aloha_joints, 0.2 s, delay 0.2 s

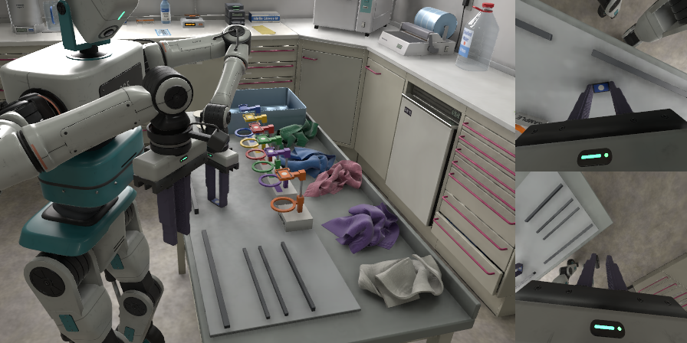R joints 115 66 -93 108 -74 106 62, 400 -331 253, 0 0 -100, -31 -95 0, 24. L joints 102 35 -121 126 -97 65 -32, 329 132 21, 0 0 -100, -85 53 0, 40. Torso joints 402. Base. Camera 662 -929 738, -17 85 -49, 98 22 3
[1.772, 0.609, -2.110, 2.201, -1.686, 1.129, -0.551, 0.31, 2.006, 1.157, -1.621, 1.892, -1.291, 1.845, 1.084, 0.19, 0.402, 0.000, 0.000, 0.000]

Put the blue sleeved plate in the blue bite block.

[1.789, 0.617, -2.097, 2.212, -1.664, 1.142, -0.553, 0.28, 2.006, 1.157, -1.621, 1.893, -1.291, 1.845, 1.084, 0.19, 0.402, 0.000, 0.000, 0.000]
